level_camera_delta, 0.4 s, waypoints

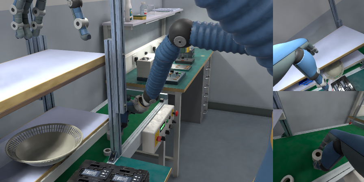R -141 730 1327, -41 88 -23, -48 0 88, 33, tips 26 33 197, 27 115 199, 11 69 115, -18 65 102. L -229 113 806, 0 100 0, 92 0 -39, 154, tips 26 17 196, 37 -167 198, 7 -168 200, -22 -169 194. Camera 1509, -1 35 94, 100 2 0

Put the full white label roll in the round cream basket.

R500496500500500500485t501512499i501488499m500500492r500501493 L500500500500500500500
